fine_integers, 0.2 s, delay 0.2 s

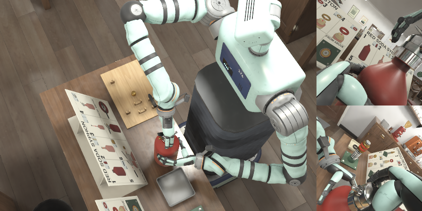R 379 67 256, 1 -1 -100, 41 91 0, 62, tips 12 2 104, 18 77 105, 3 76 105. L 379 79 147, 26 -96 -9, -97 -26 0, 81, tips 13 14 102, 18 -91 103, 4 -91 105. Base. Camera 661 491 1677, -19 -35 -91, -90 44 2
37927,6720,25565,6491,30612,-103,6206,1241,208,10439,1824,7699,10544,297,7650,10477,37850,7942,14671,14759,-11284,13474,8060,1291,1377,10183,1771,-9077,10279,352,-9067,10511,0,0,0

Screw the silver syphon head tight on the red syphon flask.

37960,6589,25209,6579,30628,-121,6148,1241,308,10439,1824,7690,10547,300,7692,10478,37854,7917,14666,14771,-11293,13485,7692,1213,1030,10276,1732,-8685,10399,352,-8739,10566,-2,0,2
